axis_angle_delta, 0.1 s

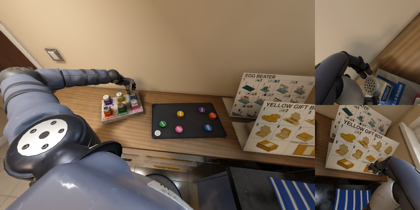R 379 -381 370, 0 0 -100, 100 0 0, 96, tips 15 -12 123, 21 106 124, 4 106 125, -13 107 122, -28 104 102. L 489 523 101, 0 0 -100, -97 -25 0, 42, tips 15 -18 125, 24 -75 126, 7 -75 126, -10 -41 61, -22 -40 55. Base. Head 34 50. Camera 114 42 635, 53 35 -77, 55 -83 0

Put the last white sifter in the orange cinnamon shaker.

right position: 0.0 0.0 0.0
left position: -0.1 -0.7 2.0; rotation: 0.00 0.00 -1.00 2.0; gripper: 4.2; thumb: 0.0 0.0 0.0; index: 0.0 0.0 0.0; middle: 0.0 0.0 0.0; ring: 0.0 0.1 0.5; little: 0.1 0.0 0.3
base: 0.0 0.0 0.0
head: -0.1 0.0
